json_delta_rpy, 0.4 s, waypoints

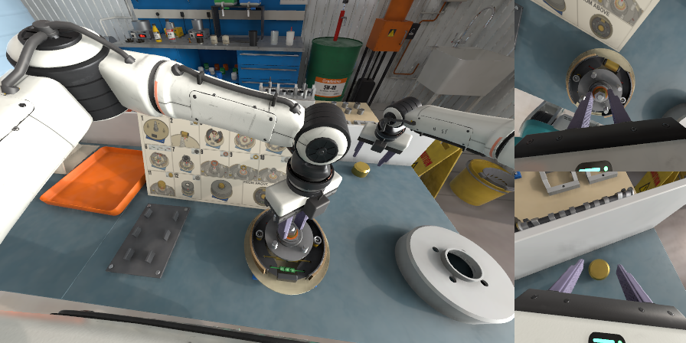R 693 -370 82, 35 -20 -91, -49 -87 0, 80. L 336 -51 153, -1 0 -100, 57 -82 -1, 36. Base. Head 6 47. Camera 149 9 538, 68 7 -73, 11 -99 0

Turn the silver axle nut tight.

{"right": {"position": {"x": 0.0, "y": -0.1, "z": -0.1}, "rotation": {"roll": 0.1, "pitch": 0.1, "yaw": 0.0}}, "left": {"position": {"x": 0.1, "y": 0.1, "z": -0.2}, "grip": 0.00}}
